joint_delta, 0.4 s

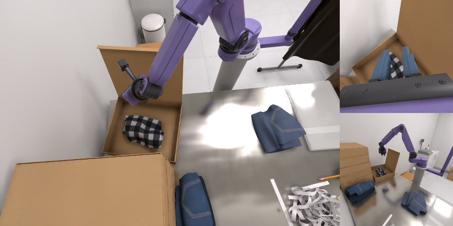R joints 44 6 27 106 -56 55 -63, 235 -488 296, -45 -51 -73, -76 65 1, 27. Camera 561 -314 818, -39 -5 -92, 6 100 -7

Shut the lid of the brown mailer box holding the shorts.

R541530382494575563372482
